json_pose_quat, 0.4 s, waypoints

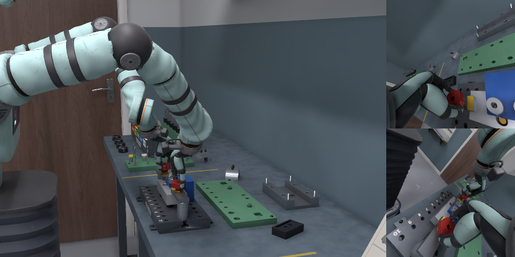R 483 -88 113, 0 0 -100, -7 100 0, 19, tips 12 16 104, 13 60 105, 6 37 61. L 484 89 113, -1 0 -100, -71 -70 0, 19, tips 13 -16 104, 12 -60 105, 6 -36 60. Base. Camera 204 -1237 500, 26 94 -20, 96 -27 -1
{"right": {"position": [0.483, -0.088, 0.113], "rotation": [0.001, 0.033, -0.999, 0.002], "gripper": 0.019, "thumb": [0.012, 0.016, 0.104], "index": [0.013, 0.060, 0.105], "middle": [0.006, 0.037, 0.061]}, "left": {"position": [0.484, 0.089, 0.113], "rotation": [0.001, -0.923, 0.386, 0.004], "gripper": 0.019, "thumb": [0.013, -0.016, 0.104], "index": [0.012, -0.060, 0.105], "middle": [0.006, -0.036, 0.060]}, "base": [0.000, 0.000, 0.000]}

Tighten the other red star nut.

{"right": {"position": [0.484, -0.088, 0.114], "rotation": [0.001, -0.322, -0.947, -0.001], "gripper": 0.004, "thumb": [0.014, 0.030, 0.101], "index": [0.014, 0.047, 0.102], "middle": [0.006, 0.037, 0.056]}, "left": {"rotation": [-0.003, -0.727, 0.686, 0.003], "gripper": 0.004, "thumb": [0.013, -0.028, 0.102], "index": [0.014, -0.048, 0.102], "middle": [0.006, -0.036, 0.055]}}
